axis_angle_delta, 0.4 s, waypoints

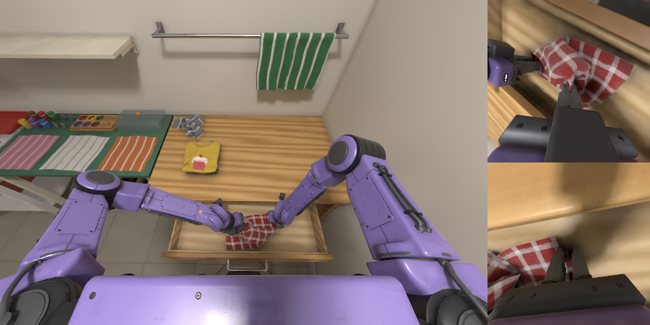R 371 -149 708, 15 4 -99, 0 -100 -4, 18. L 327 8 779, 11 -43 -89, -22 87 -45, 3. Base. Head 0 54. Camera 122 0 1547, 58 0 -81, 0 -100 0

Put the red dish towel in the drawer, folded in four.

right position: 0.0 0.8 -0.2; rotation: -0.21 -0.97 -0.10 0.3; gripper: 0.9
left position: 0.0 0.0 0.0; rotation: -0.87 0.34 0.36 0.1; gripper: 0.2
base: 0.0 0.0 0.0
head: 0.1 -0.1
